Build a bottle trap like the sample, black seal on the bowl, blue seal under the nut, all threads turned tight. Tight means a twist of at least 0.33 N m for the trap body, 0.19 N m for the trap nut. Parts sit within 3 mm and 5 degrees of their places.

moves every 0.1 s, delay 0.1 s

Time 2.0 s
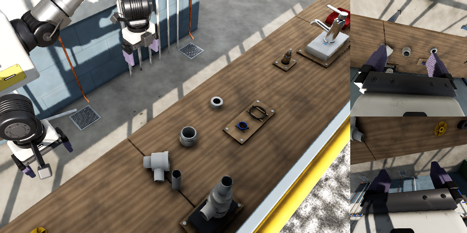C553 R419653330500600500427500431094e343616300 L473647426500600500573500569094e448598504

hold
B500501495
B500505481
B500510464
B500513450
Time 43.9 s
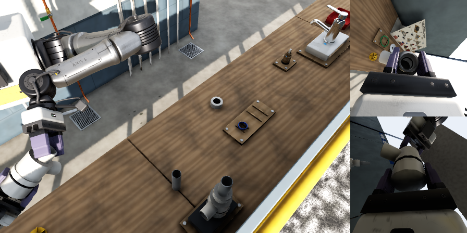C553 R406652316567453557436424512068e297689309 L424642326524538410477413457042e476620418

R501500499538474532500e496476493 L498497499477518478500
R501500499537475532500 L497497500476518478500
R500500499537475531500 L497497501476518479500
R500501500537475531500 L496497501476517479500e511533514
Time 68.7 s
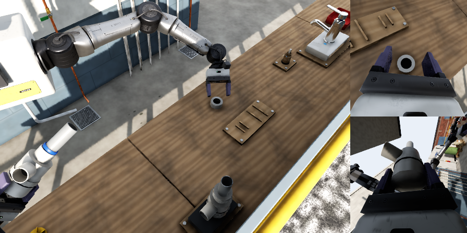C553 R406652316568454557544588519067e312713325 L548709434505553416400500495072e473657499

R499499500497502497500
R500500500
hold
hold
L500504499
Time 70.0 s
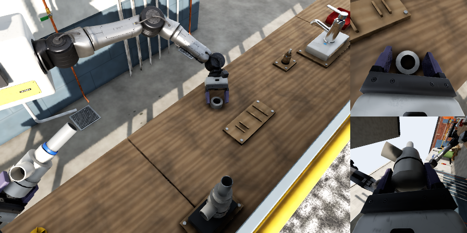C553 R406652316568454557547587515067e314714326 L548720434505553415400500494072e476659495

hold
hold
L500500500500500501460
L500500500500500501460
L500500500500500500460
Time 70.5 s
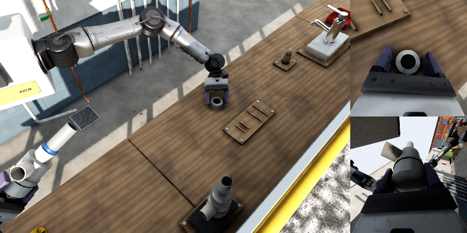C553 R406652316568454557547587515067e314714326 L548721434505553416400500494072e476659494

hold
L501500500500500500460
L501500500500500500460
L500500500500500500490
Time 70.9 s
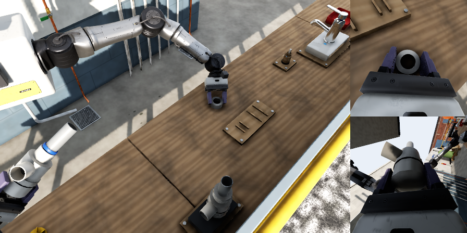C553 R406652316568454557547587515067e314714326 L548721434505553416400500494054e476659494

L500500500500500500490
L500500500500500500490
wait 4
L500496500
L499490499499499500500
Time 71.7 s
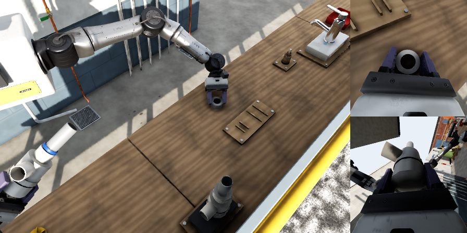C553 R406652316568454557547587515067e314714326 L548721434505553416400500494053e476659494

L497481497497495500500
L495472493494489500500
L489464487489481501500
L483457481484474502500
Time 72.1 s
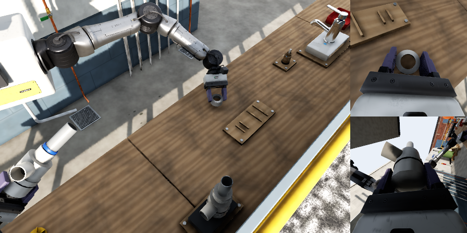C553 R406652316568454557547587515067e314714326 L547713432512550414401499486053e472657500

L476454476479469503500
L471455473477467504500
L467458470476468508500
L465458468474471510500e487547507
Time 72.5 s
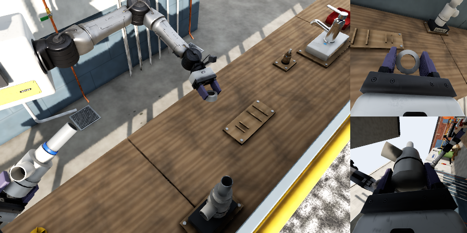C553 R406652316568454557547587515067e314714326 L537694422549526417417485446053e459659516

L464458467474474512500
L463459468474477513500
L462461468475481516500
L461462467477485518500e533500465
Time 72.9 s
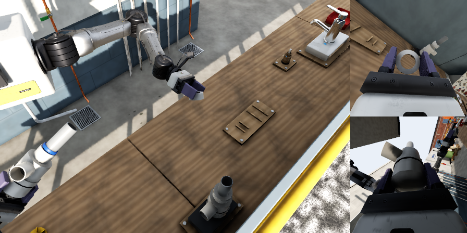C553 R406652316568454557547587515067e314714326 L521676408577509436449448432053e458675514

L461465466480489521500e538486458
L460466465482492524500e539472453
L459467464485495526500e537460448
L458469463489497528500
